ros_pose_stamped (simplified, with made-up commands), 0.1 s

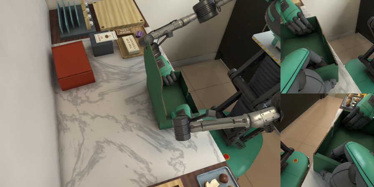R 444 -128 32, -47 0 -88, 1 100 0, 3, tips 17 41 122, 19 60 124, 4 59 123, -12 60 120, -27 60 108. L 457 113 29, -49 2 -87, 8 100 -2, 5, tips 19 -35 123, 20 -54 123, 5 -56 123, -12 -60 120, -27 -61 109. Base. Camera 795 481 779, -18 -59 -79, -96 29 0
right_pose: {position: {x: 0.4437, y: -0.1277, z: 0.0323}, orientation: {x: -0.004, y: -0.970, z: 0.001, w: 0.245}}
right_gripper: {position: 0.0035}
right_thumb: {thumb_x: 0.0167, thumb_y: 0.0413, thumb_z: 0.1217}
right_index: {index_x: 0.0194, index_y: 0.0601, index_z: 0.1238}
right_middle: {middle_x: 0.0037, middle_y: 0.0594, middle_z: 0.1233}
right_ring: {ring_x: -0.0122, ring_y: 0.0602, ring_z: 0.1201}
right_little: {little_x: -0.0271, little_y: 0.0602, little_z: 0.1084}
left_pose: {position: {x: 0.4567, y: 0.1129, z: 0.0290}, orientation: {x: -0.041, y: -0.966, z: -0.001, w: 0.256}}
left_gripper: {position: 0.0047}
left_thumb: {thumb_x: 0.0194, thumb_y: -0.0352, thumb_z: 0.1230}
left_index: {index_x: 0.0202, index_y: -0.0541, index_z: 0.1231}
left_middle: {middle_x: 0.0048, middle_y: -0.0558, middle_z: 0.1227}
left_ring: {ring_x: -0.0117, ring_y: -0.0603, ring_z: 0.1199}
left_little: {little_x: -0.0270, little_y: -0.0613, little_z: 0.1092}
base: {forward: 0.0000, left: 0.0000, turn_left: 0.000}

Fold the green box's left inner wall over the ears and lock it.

right_pose: {position: {x: 0.4450, y: -0.1265, z: 0.0266}, orientation: {x: -0.004, y: -0.968, z: 0.002, w: 0.250}}
right_gripper: {position: 0.0000}
right_thumb: {thumb_x: 0.0187, thumb_y: 0.0649, thumb_z: 0.1101}
right_index: {index_x: 0.0197, index_y: 0.0462, index_z: 0.1183}
right_middle: {middle_x: 0.0049, middle_y: 0.0545, middle_z: 0.1210}
right_ring: {ring_x: -0.0122, ring_y: 0.0606, ring_z: 0.1198}
right_little: {little_x: -0.0270, little_y: 0.0602, little_z: 0.1083}
left_pose: {position: {x: 0.4575, y: 0.1169, z: 0.0184}, orientation: {x: -0.033, y: -0.965, z: -0.011, w: 0.259}}
left_gripper: {position: 0.0000}
left_thumb: {thumb_x: 0.0192, thumb_y: -0.0643, thumb_z: 0.1092}
left_index: {index_x: 0.0199, index_y: -0.0449, index_z: 0.1187}
left_middle: {middle_x: 0.0048, middle_y: -0.0552, middle_z: 0.1219}
left_ring: {ring_x: -0.0117, ring_y: -0.0601, ring_z: 0.1198}
left_little: {little_x: -0.0270, little_y: -0.0605, little_z: 0.1092}
base: {forward: 0.0001, left: 0.0000, turn_left: 0.000}
